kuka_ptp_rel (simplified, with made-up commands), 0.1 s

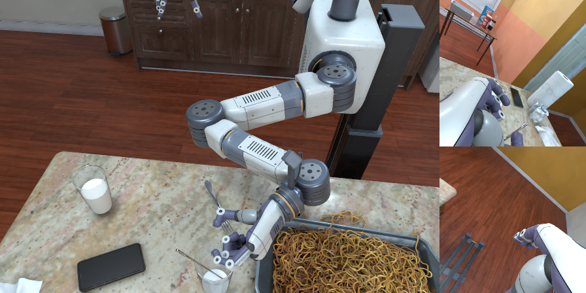R joints 119 17 -80 92 -97 98 -106, 521 6 347, 0 0 -100, 100 0 0, 96, tips 15 -12 123, 21 106 124, 4 106 125, -13 107 122, -28 104 102. L joints 80 17 86 127 -8 -102 -1, 325 672 244, 96 9 -28, 10 -100 0, 27, tips 16 -18 106, 16 -77 107, 6 -43 74, -10 -40 66, -21 -39 59. Torso joints 696. Camera 264 971 811, 10 -68 -73, -99 -14 0

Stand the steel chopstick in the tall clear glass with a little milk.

L: PTP_REL {A1 0.89, A2 1.91, A3 -2.35, A4 0.06, A5 -1.38, A6 -2.29, A7 0.93}
L: GRIP(27.6)
